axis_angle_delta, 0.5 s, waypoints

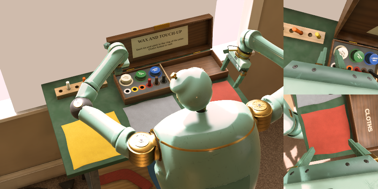R 443 -283 936, 0 34 -94, 100 1 1, 110. L 678 192 906, 42 1 -91, 1 -100 0, 26. Base. Camera -763 533 2272, 66 -22 -72, -33 -94 -2

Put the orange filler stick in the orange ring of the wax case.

right position: 0.0 0.0 0.0; rotation: 0.77 -0.53 -0.35 0.2
left position: 4.2 10.5 -0.1; rotation: 0.98 -0.18 0.08 0.5; gripper: 2.6
base: 0.0 0.0 0.0
